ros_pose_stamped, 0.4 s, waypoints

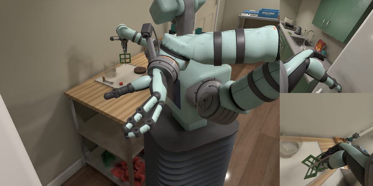R 33 -756 224, 1 -2 -100, -47 -88 1, 2, tips 13 33 105, 20 49 106, 6 45 105. L 390 363 564, 96 4 -27, 5 -100 5, 81, tips 13 10 103, 18 -89 104, 3 -89 105. Base. Camera 456 650 779, -30 -80 -53, -93 37 -4
right_pose: {position: {x: 0.0335, y: -0.7563, z: 0.2241}, orientation: {x: 0.971, y: -0.241, z: 0.006, w: 0.008}}
right_gripper: {position: 0.0017}
right_thumb: {thumb_x: 0.0130, thumb_y: 0.0328, thumb_z: 0.1050}
right_index: {index_x: 0.0202, index_y: 0.0493, index_z: 0.1059}
right_middle: {middle_x: 0.0058, middle_y: 0.0449, middle_z: 0.1054}
left_pose: {position: {x: 0.3898, y: 0.3635, z: 0.5636}, orientation: {x: 0.796, y: 0.036, z: 0.605, w: 0.003}}
left_gripper: {position: 0.0806}
left_thumb: {thumb_x: 0.0127, thumb_y: 0.0103, thumb_z: 0.1033}
left_index: {index_x: 0.0178, index_y: -0.0890, index_z: 0.1043}
left_middle: {middle_x: 0.0034, middle_y: -0.0895, middle_z: 0.1053}
base: {forward: 0.0000, left: 0.0000, turn_left: 0.000}

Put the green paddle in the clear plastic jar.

right_pose: {position: {x: 0.0966, y: -0.8138, z: 0.2441}, orientation: {x: 0.966, y: -0.240, z: 0.058, w: 0.072}}
right_gripper: {position: 0.0000}
right_thumb: {thumb_x: 0.0138, thumb_y: 0.0398, thumb_z: 0.1030}
right_index: {index_x: 0.0190, index_y: 0.0437, index_z: 0.1040}
right_middle: {middle_x: 0.0056, middle_y: 0.0428, middle_z: 0.1045}
left_pose: {position: {x: 0.3902, y: 0.3636, z: 0.5635}, orientation: {x: 0.795, y: 0.035, z: 0.605, w: 0.005}}
base: {forward: 0.0002, left: 0.0003, turn_left: 0.001}
